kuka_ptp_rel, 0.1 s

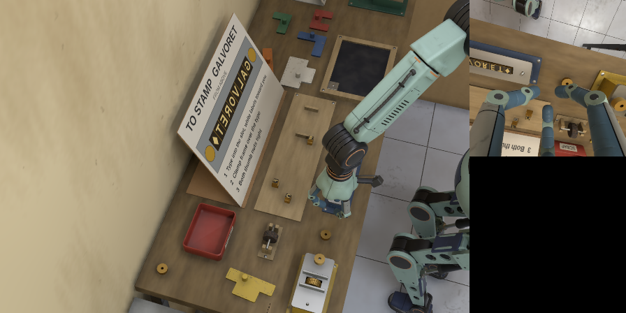R joints -51 23 104 -12 48 -25, 290 369 88, 1 -2 -100, 10 99 -2, 28, tips 0 -22 145, 18 10 144, -20 11 144. Torso joints 220. Base. Camera 90 1174 1422, 29 -50 -81, -88 -48 -2

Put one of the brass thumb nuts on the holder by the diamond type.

PTP_REL {A1 -0.71, A2 2.44, A3 -1.92, A4 0.66, A5 -0.48, A6 -9.13}
GRIP(38.3)
